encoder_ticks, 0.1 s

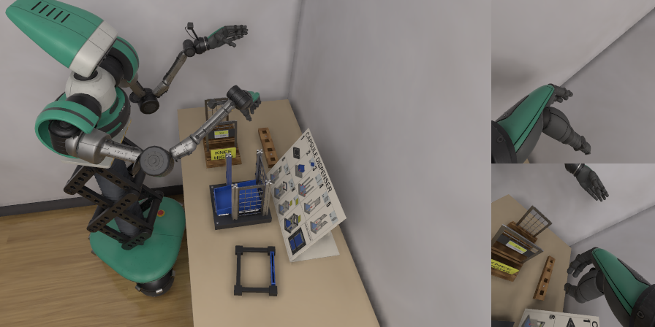R joints 80 12 -52 67 85 -75 -52, 580 60 319, 27 13 -96, -7 99 11, 19, tips 15 30 124, 24 63 125, 6 63 125, -10 40 66, -21 39 59. L joints 10 13 29 132 15 -42 85, 502 417 440, 94 -32 10, -30 -94 -17, 96, tips 15 12 123, 21 -106 124, 4 -106 125, -13 -107 122, -28 -104 102. Torso joints 317. Base. Camera 634 -971 1209, -4 66 -75, 100 9 3
2959,2184,1454,2807,3016,1192,1455,19,15,30,124,24,63,125,6,63,125,-10,40,66,-21,39,59,2158,2201,2379,3545,2221,1566,3018,96,15,12,123,21,-106,124,4,-106,125,-13,-107,122,-28,-104,102,317,0,0,2048

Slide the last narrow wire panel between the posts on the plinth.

2958,2171,1449,2820,3008,1199,1468,19,15,29,124,24,63,125,6,64,125,-10,40,66,-21,39,59,2157,2201,2379,3545,2222,1566,3018,96,15,12,123,21,-106,124,4,-106,125,-13,-107,122,-28,-104,102,317,0,0,2048
